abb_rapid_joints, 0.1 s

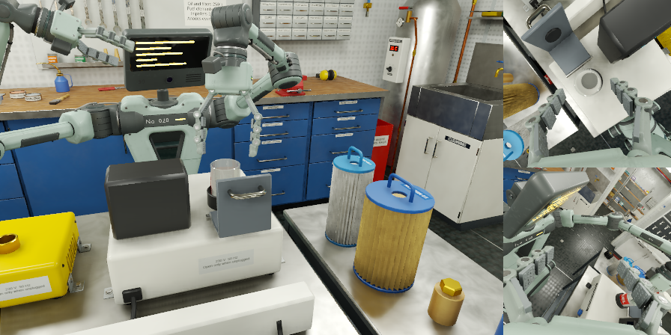R joints 91 45 -25 104 -38 89 -34, 335 -96 358, -18 89 -41, 87 34 35, 116. L joints 123 20 -93 62 -73 95 -160, 661 77 214, 29 -13 -95, -42 -91 -1, 88. Torso joints 279. Camera 1268 -69 450, -87 28 -40, 30 95 1
T_ROB_R: MoveAbsJ [91.4,45.2,-24.9,103.6,-38.1,88.8,-33.9], vmax, fine, tool0;
T_ROB_R: g_MoveTo 116.0;
T_ROB_L: MoveAbsJ [123.2,20.5,-92.8,62.3,-72.5,94.6,-160.5], vmax, fine, tool0;
T_ROB_L: g_MoveTo 88.5;
Set_torso [278.5];

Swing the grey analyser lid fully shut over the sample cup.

T_ROB_L: MoveAbsJ [123.7,18.3,-93.5,58.3,-74.8,93.3,-158.4], vmax, fine, tool0;
T_ROB_L: g_MoveTo 108.2;
